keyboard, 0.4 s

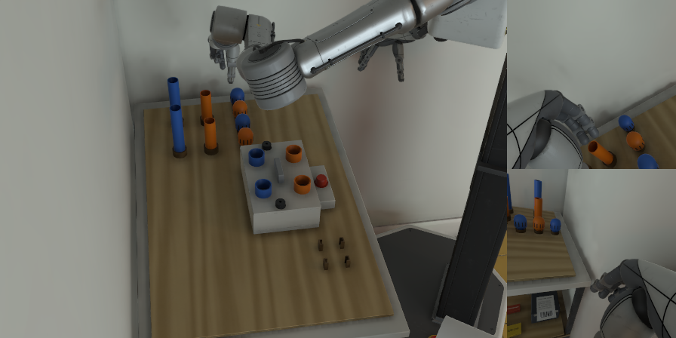R 368 1179 1704, -17 94 -28, -87 -1 49, 104, tips 9 -10 133, 25 112 135, 7 113 135, -11 113 131. L -72 1029 1499, 2 100 1, 25 1 -97, 47, tips 13 -19 134, 26 -82 136, 7 -82 135, -11 -44 71. Base. Camera 2079, -1 68 74, 100 1 0

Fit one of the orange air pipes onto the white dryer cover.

L> a52 f11 w61 q15
